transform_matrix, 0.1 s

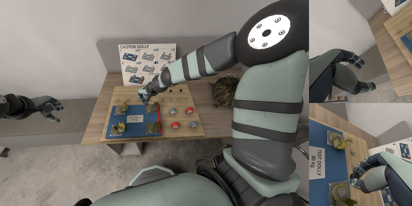R 497 -43 142, 0 -1 -100, 83 56 0, 11, tips 13 27 104, 20 50 105, 6 50 105, -8 35 47. L 417 303 250, 0 0 -100, -98 -18 0, 45, tips 12 -10 105, 19 -68 105, 5 -68 106, -8 -34 55. Base. Camera 126 -15 593, 60 -14 -79, -22 -97 0
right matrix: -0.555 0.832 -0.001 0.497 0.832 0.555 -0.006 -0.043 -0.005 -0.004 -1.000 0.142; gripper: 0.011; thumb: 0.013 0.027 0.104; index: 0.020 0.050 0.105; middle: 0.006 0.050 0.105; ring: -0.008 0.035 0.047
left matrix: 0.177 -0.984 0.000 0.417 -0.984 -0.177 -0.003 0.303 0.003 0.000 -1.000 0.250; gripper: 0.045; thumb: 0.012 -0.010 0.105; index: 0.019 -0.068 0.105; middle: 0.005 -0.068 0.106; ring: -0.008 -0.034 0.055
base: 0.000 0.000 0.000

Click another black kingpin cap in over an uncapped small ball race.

right matrix: -0.746 0.666 0.000 0.512 0.666 0.746 0.001 0.006 0.001 0.001 -1.000 0.134; gripper: 0.000; thumb: 0.014 0.037 0.101; index: 0.019 0.044 0.103; middle: 0.005 0.046 0.103
left matrix: 0.177 -0.984 0.000 0.417 -0.984 -0.177 -0.003 0.302 0.003 0.000 -1.000 0.250; thumb: 0.012 -0.010 0.104; index: 0.020 -0.068 0.105
